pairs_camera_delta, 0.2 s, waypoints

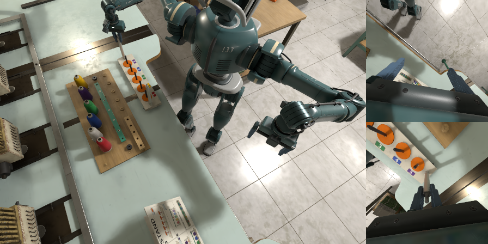R -389 -497 1243, -2 45 89, -100 -7 1, 17. L 297 76 737, -3 45 89, 84 49 -22, 110. Base. Camera 1068, 3 -46 -89

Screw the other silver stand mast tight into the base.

R: position x=-1 y=+0 z=+0 rotation rx=-0.7 ry=+10.9 rz=+22.5 grip=-17 | L: position x=+0 y=+0 z=+0 | base forward=+0 left=+0 turn_left=+0.0
